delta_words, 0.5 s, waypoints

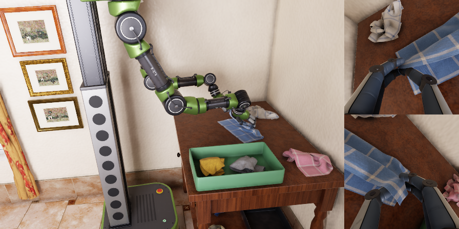R 399 702 1260, 61 77 21, 70 -39 -60, 0, tips 0 -1 141, 12 3 144, -12 7 146. L 322 702 1484, 61 77 21, -18 39 -90, 0, tips 0 3 144, 12 -2 146, -12 -1 146. Base. Camera 1542, -2 43 90, 100 5 0

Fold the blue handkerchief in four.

R right 0 open 1t500520486i500483490m500478488 L right 0t500471479i500525485m500523485 B500500500
